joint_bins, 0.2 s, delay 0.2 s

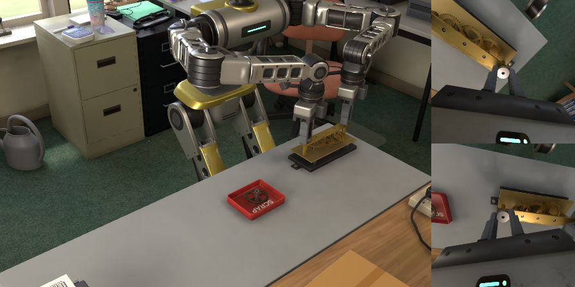R joints 99 29 -100 103 -84 82 51, 421 -80 872, 0 0 -100, -37 93 0, 25. L joints 89 31 -89 103 90 -91 -83, 421 88 872, 0 0 -100, -41 91 0, 23. Torso joints 323. Base. Camera 1232 -1039 1634, -66 52 -54, 62 79 0

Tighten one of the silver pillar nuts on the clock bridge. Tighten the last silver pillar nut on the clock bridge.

130 128 126 128 129 127 212 0 130 128 126 128 129 129 42 0 128 128 128 128
